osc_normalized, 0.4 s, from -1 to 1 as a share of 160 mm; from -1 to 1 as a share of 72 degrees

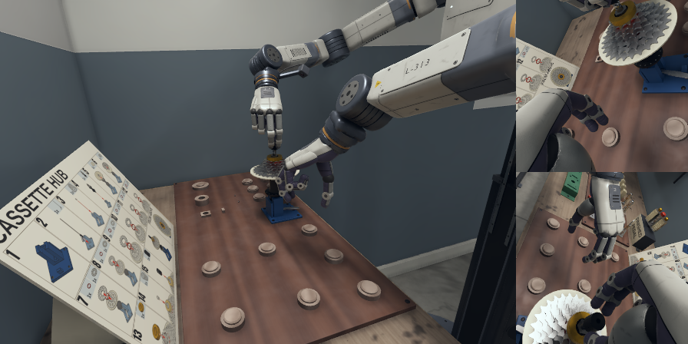R 539 14 1045, 0 1 -100, -10 99 1, 25, tips 15 27 125, 24 67 125, 6 67 125, -10 40 66, -22 39 59. L 462 177 963, 0 0 -100, -91 42 0, 61, tips 15 -8 124, 24 -85 125, 6 -85 125, -10 -40 66, -21 -39 60. Base. Camera 488 693 1210, 13 -93 -34, -99 -13 -5

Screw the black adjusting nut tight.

[0.001, 0.002, 0.005, 0.003, 0.003, 0.550, 0.48, 0.000, 0.000, 0.000, 0.000, 0.000, 0.000, 0.000, 0.000, 0.000, 0.000, 0.000, 0.000, 0.000, 0.000, 0.000, 0.000, 0.000, 0.000, 0.000, 0.000, 0.000, -0.28, 0.000, 0.000, 0.000, 0.000, 0.000, 0.000, 0.000, 0.000, 0.000, 0.000, 0.000, 0.000, 0.000, 0.000, 0.000, 0.000, 0.000, 0.000]
